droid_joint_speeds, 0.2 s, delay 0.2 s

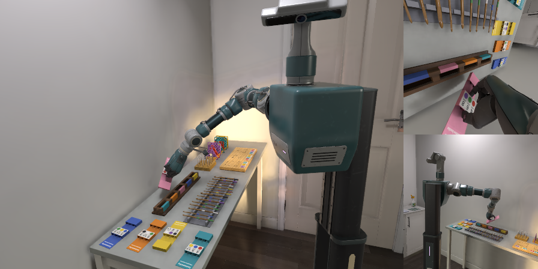R joints 38 89 -71 98 66 -20 -79, 483 -512 124, 62 -57 -54, 23 79 -57, 22, tips 15 21 124, 15 72 126, 6 44 68, -10 41 60, -22 40 55. Torso joints 792. Base. Camera 341 670 625, -3 -96 -26, -100 4 -5

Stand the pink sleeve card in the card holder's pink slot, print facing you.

[-0.12, 0.15, -0.13, 0.36, -1.50, -0.16, 0.61, 0.93, 0.000, 0.000, 0.000, 0.000, 0.000, 0.000, 0.000, 0.000, 0.000, 0.000, 0.000, 0.000, 0.000, 0.000, 0.000, 0.000, 0.000, 0.000, 0.00]
